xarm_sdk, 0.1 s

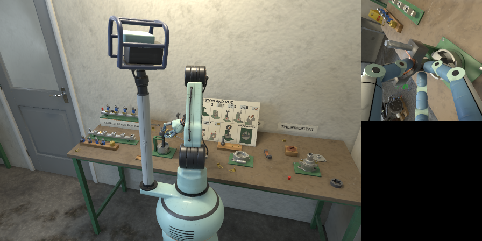R 340 266 149, -1 78 -62, 1 -62 -78, 16, tips 0 -24 147, 10 6 147, -10 6 147. Base. Camera -926 -234 996, 83 26 -49, 28 -96 -3
arm.set_servo_cartesian([339.8, 266.4, 149.1, -128.5, 0.2, 0.8])
arm.set_gripper_position(97)
arm.move_thumb(0.0, -24.3, 146.6)
arm.move_index(10.4, 6.3, 147.0)
arm.move_middle(-10.1, 6.2, 147.1)
base.move(0.0, 0.0, 0.0)

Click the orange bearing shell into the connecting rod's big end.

arm.set_servo_cartesian([340.0, 267.8, 150.1, -128.6, 0.3, 0.8])
arm.set_gripper_position(87)
arm.move_thumb(0.0, -22.2, 145.9)
arm.move_index(10.3, 6.2, 147.0)
arm.move_middle(-9.9, 6.3, 147.1)
